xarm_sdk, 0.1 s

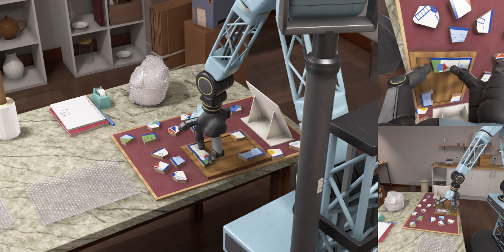R 554 0 820, 18 -3 -98, 97 -14 19, 44, tips 0 -35 176, 30 120 161, 0 32 178, -30 120 160. Base. Camera -690 913 1878, 70 -48 -53, -57 -82 -2
arm.set_servo_cartesian([553.7, -0.1, 820.3, 169.3, 0.0, 81.6])
arm.set_gripper_position(248)
arm.move_thumb(0.0, -35.2, 176.3)
arm.move_index(30.3, 120.2, 160.8)
arm.move_middle(0.0, 32.5, 178.5)
arm.move_ring(-30.3, 120.3, 160.4)
base.move(0.0, 0.0, 0.0)

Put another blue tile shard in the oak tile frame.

arm.set_servo_cartesian([558.7, 11.6, 828.4, 170.2, -0.1, 84.1])
arm.set_gripper_position(251)
arm.move_thumb(0.0, -35.1, 176.2)
arm.move_index(30.3, 123.3, 157.8)
arm.move_middle(0.0, 32.0, 178.4)
arm.move_ring(-30.3, 123.6, 158.0)
